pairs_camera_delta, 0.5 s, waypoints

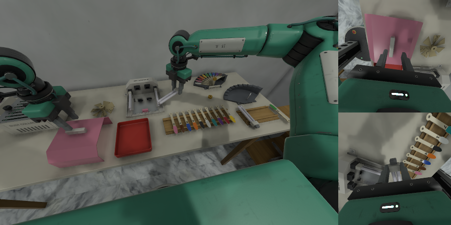R 40 -113 564, 0 66 75, 70 53 -47, 31. L -360 35 413, 0 65 76, -9 -75 65, 40. Base. Head -12 49. Camera 481, 0 -66 -75

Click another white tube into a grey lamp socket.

R: position x=-125 y=-20 z=+19 rotation rx=-0.1 ry=-21.3 rz=-24.1 grip=-31 | L: position x=-6 y=+8 z=-7 rotation rx=-0.5 ry=-1.9 rz=-2.3 | base forward=+0 left=+0 turn_left=+0.0 | head pan=+0.1 tilt=+0.0
